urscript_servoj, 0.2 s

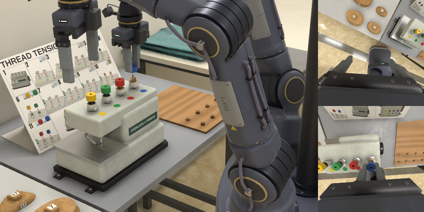R joints -44 26 -48 84 -1 77 20, 475 -205 259, 0 0 -100, -34 -94 0, 24. L joints -16 14 4 62 -21 110 14, 424 222 430, 0 0 -100, 0 -100 0, 110. Torso joints 401. Base. Camera -12 1118 808, 27 -86 -43, -96 -28 -3
servoj([-0.7750, 0.4624, -0.8342, 1.4707, -0.0113, 1.3424, 0.3427]) # right
rq_move(199) # right
servoj([-0.2803, 0.2411, 0.0730, 1.0866, -0.3680, 1.9174, 0.2440]) # left
rq_move(0) # left
set_torso([0.401])
set_base([0.000, 0.000, 0.0000])

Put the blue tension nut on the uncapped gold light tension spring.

servoj([-0.7729, 0.4646, -0.8322, 1.4749, -0.0094, 1.3351, 0.3423]) # right
rq_move(221) # right
set_base([0.000, 0.000, 0.0001])
